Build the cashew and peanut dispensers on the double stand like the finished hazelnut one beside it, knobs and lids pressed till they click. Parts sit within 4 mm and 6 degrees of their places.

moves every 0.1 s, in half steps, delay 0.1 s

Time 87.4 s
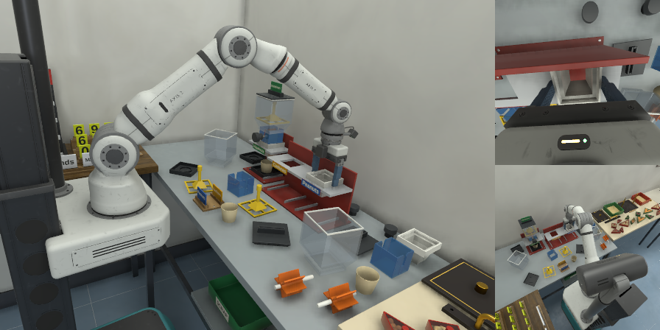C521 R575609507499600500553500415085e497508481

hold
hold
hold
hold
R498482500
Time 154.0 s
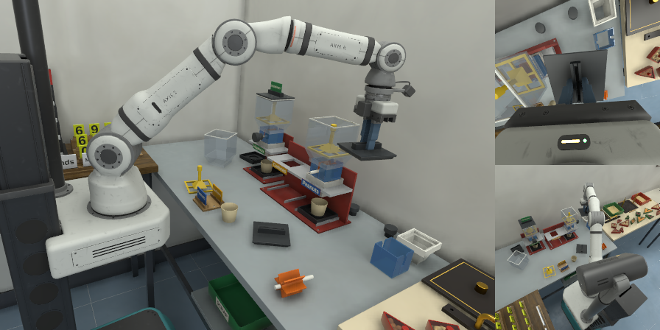C521 R589563470499600500526500403016e497504462

R426426508500568500500
R425452523500564500500
R439476547500560502500
R459490570502558502500
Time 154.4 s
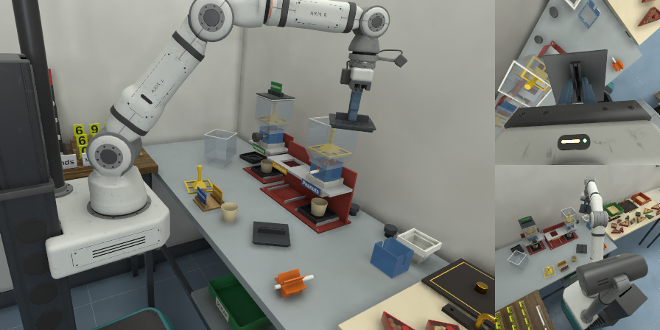C521 R574547472500600500475500403016e482492462

R486496587500558502500
R504494597500560500500
R519500598500560500500
R524506593502556500500
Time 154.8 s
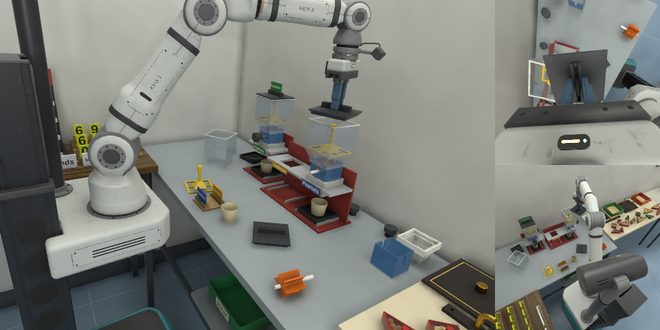C521 R570545489499600500436499423016e480491469

R525514577502538500500
R520522556502520500500
R511526529500510498500
R504522510
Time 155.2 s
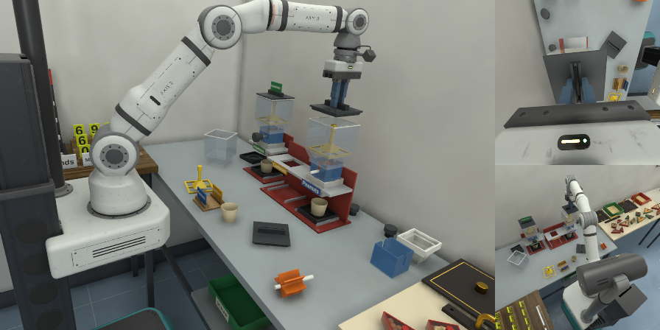C521 R574548506498600500416499445016e488498477

R498512500
hold
hold
hold
